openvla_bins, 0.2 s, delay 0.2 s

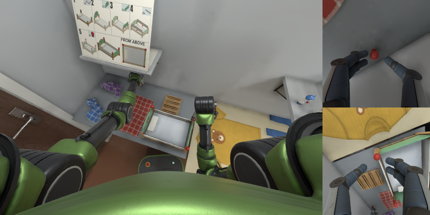R 223 43 720, 0 47 88, -56 73 -39, 42, tips 0 -30 146, 12 29 147, -12 29 147. L -185 -221 1028, 7 28 96, -53 -81 27, 37, tips 0 28 145, 12 -26 147, -12 -27 146. Base. Camera 844, 0 -47 -88

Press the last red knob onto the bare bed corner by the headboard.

128 128 128 128 128 128 84 128 128 128 128 128 128 128 128 128 128 129 130 128 128 128 75 128 128 128 128 128 128 128 128 128 128 128 128
